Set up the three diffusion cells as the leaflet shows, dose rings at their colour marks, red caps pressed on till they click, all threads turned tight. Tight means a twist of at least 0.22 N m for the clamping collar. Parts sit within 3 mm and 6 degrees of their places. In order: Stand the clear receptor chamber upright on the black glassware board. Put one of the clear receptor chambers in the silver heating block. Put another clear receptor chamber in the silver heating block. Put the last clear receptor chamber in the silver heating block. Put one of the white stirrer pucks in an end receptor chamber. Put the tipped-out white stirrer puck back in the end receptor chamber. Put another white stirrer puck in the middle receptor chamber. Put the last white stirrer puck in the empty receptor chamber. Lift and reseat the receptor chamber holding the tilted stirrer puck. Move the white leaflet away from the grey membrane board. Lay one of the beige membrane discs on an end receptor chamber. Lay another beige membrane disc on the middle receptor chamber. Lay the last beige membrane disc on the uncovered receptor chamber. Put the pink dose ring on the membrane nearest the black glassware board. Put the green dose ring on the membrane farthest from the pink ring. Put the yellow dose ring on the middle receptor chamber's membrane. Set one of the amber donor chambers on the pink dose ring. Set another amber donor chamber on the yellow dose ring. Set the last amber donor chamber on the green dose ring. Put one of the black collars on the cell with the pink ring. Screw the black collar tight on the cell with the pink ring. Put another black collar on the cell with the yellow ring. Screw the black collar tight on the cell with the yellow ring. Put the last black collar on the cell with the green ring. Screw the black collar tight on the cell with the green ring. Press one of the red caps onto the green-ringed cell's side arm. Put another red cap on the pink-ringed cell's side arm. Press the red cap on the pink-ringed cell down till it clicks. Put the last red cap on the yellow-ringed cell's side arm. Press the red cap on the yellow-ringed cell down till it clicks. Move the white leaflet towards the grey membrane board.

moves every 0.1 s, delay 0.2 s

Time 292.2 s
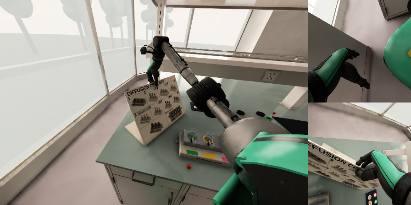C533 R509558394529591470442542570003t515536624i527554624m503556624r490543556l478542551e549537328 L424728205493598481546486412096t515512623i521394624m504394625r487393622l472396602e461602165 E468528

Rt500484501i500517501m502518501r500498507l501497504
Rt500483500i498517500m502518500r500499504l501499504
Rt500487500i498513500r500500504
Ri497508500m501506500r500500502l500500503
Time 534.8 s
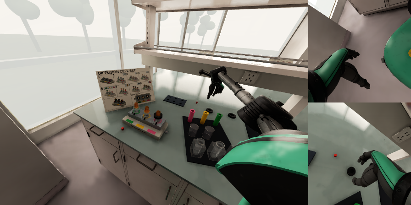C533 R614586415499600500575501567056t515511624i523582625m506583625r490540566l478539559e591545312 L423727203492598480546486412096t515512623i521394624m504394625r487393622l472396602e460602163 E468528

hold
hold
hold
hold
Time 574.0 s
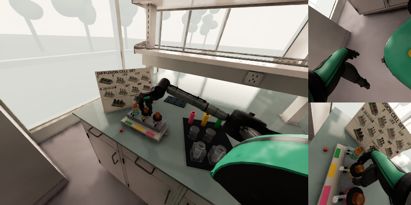C533 R497592373502600500429502571055t515510624i524581625m506581625r490542557l478541552e584560315 L424728205493598481546486412096t515512623i521394624m504394625r487393622l472396602e461602165 E468528

R500499500500443501500r500499503
R500499500500442501500r500500502l501499504
R499499499499441501500r500500502l500500502
R499499499499441501500r500500502l500500501
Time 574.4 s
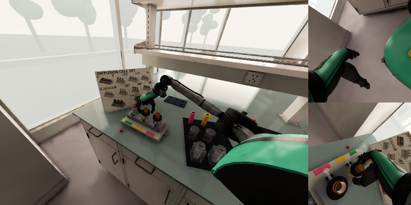C533 R497592373501600500400502498054t515512624i524581625m506581625r490540563l479540557e579561317 L424728205493598481546486412096t515512623i521394624m504394625r487393622l472396602e461602165 E468528

R500499499500441500500r500500502
R500498499500456500500
R500498499499478499500
R501499499l500500501
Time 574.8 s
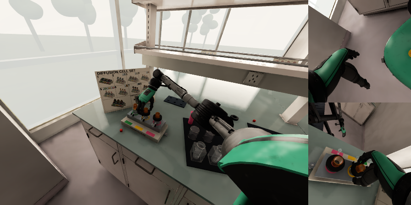C533 R497592373499600500438500422054t515512624i524581625m506581625r490540566l479539559e553555325 L424728205493598481546486412096t515512623i521394624m504394625r487393622l472396602e461602165 E468528

hold
hold
R500500500501501500500t500505500i500495500m500495500
R499500500501502500500
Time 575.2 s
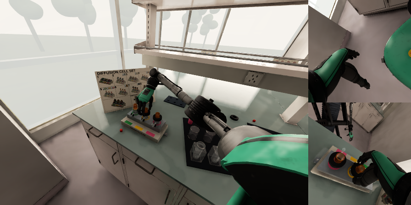C533 R497592373500600499442500419054t515512624i524581625m506581625r490540566l478539560e550554326 L424728205493598481546486412096t515512623i521394624m504394625r487393622l472396602e461602165 E468528

R500500500501516500500t500505500i500495500m500495500
R500500501500538500500t500501500i500499500m500499500e543514492
R501500501500553500500t501512499i499495500m500495499r500500499l501500498
R501500500500558501500t502522496i499490498m500490497r500500497
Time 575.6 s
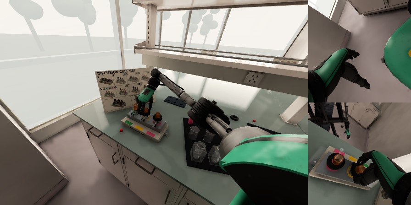C533 R497592373501600501430501429047t514515624i524577625m506578626r490540566l478539560e554555325 L424728205493598481546486412096t515512623i521394624m504394625r487393622l472396602e461602165 E468528

R500500500500559501500t503527494i498486498m500486496l501500497
R500500500500559501500i498486497r500500497
R499500500500558501500t503527493i498484497m499485496r500500497l500500498
R499500500501557501500r500500497l500500498e522501488
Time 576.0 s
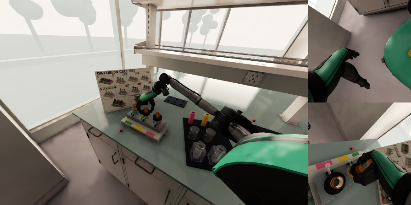C533 R497592373502600500401502513044t515518624i524577625m506577625r490540563l479539557e580560317 L424728205493598481546486412096t515512623i521394624m504394625r487393622l472396602e461602165 E468528

R499501500501556501500t502526493i498485497r500500497l500500498
R499500501500557501500
R500500501500558501500t502524495i498487498m500488497r500501497l500501498
R500500502501559500500i498488498l500501498
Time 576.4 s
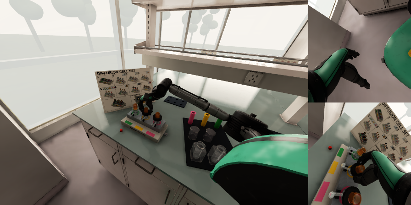C533 R497592373501600500441501580044t515517624i524576625m505576625r490540559l479540554e584561314 L424728205493598481546486412096t515512623i521394624m504394625r487393622l472396602e461602166 E468528

R500500502501559499500t502523495i499489498m501489497l500501498e459512513
R500500502500559499500t503522496i499490499m501490498r499501499l500501498
R500500502500547499500t504521497i499491499m500491498
R500500501501525499500t507520497i498492499r500502499l500501499
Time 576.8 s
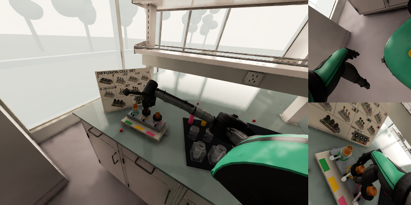C533 R497592374500600500509500600044t512516624i524575625m506576625r491541557l478541552e575565317 L424728205493598481546486412096t515512623i521394624m504394625r487393622l472396602e461602165 E468528

Rt510519497i498494498m499491497
Rt512518498i498495499m499492498
Rt512518498
Rt512520497i498493499r499501500
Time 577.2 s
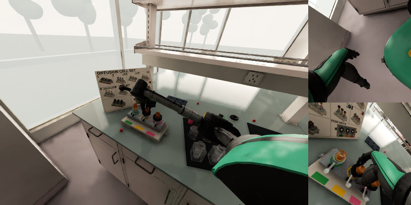C533 R497592373500600501540499592045t509516624i524575625m506576626r490543556l478542551e564567320 L424728205493598481546486412096t515512623i521394624m504394625r487393622l472396602e461602165 E468528

R500500502499502499500t512529493i498488498m499488496
R500500502499503499500t512532492i498487497m499486495
R500501502500504500500t512532492
R501500501500505500500m500486496
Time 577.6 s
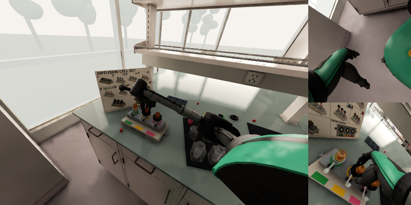C533 R497592374500600501540499592044t512516624i524574625m506576625r490543556l478542551e564567320 L424728205493598481546486412096t515512623i521394624m504394625r487393622l472396602e461602165 E468528

R501500501
hold
R500500501500502499500
hold
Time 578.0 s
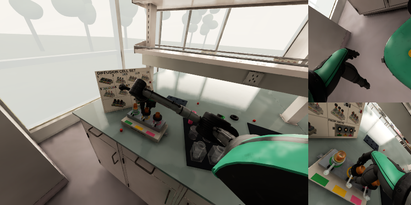C533 R497592374500600501544499590044t514516624i524574625m506576625r490543556l478542551e562568320 L424728205493598481546486412096t515512623i521394624m504394625r487393622l472396602e461602165 E468528

hold
hold
R501500501500502500500
R501500501500504500500
R500500501499505499500
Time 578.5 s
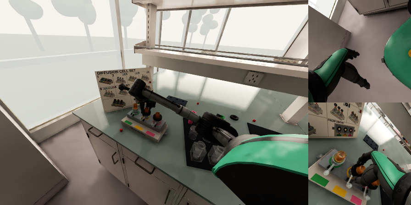C533 R497592374500600501545499589044t514516624i524574625m506576625r490543556l478542551e562568320 L424728205493598481546486412096t515512623i521394624m504394625r487393622l472396602e461602165 E468528

R500500502499504499500
R500500502500503500500
R501500501500503500500t510530492i498489498
hold
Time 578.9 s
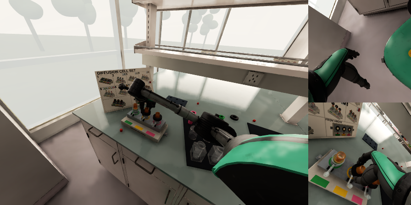C533 R497592374500600501548499588044t513516624i524574625m507576625r490543556l478542551e561568320 L424728205493598481546486412096t515512623i521394624m504394625r487393622l472396602e461602165 E468528

R500500501499503499500
hold
hold
R501500501500502500500
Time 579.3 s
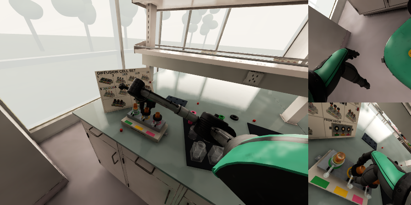C533 R497592374500600501550499586044t514516624i524574625m507576625r490543556l478542551e560568320 L424728205493598481546486412096t515512623i521394624m504394625r487393622l472396602e461602165 E468528

hold
R500500500500500500500
hold
hold
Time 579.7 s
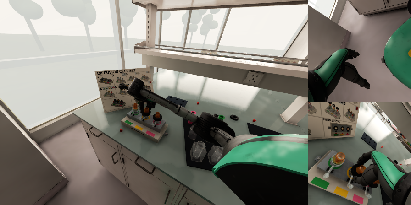C533 R497592374500600501551499586044t514516624i524574625m507576625r490543556l478542551e560568320 L424728205493598481546486412096t515512623i521394624m504394625r487393622l472396602e461602165 E468528

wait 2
Rt509525494i499490498m499488496
Rt504510499i499496500m499495499
Rt500499500i500501500m501500500
Rt500499500m500501500
Rt501499500i500502500m500502500
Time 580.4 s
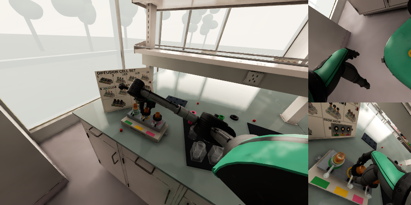C533 R497592374500600501551499586045t514515624i524574626m506577626r490543556l478542551e560568320 L424728205493598481546486412096t515512623i521394624m504394625r487393622l472396602e461602165 E468528

R500500500t501499500i500503500m500502500
Rt501496500i500505500m500504500
Rt501495500i500506500m500504500r500500503l500499501
Rt500498500i500504500r500498506l501498505
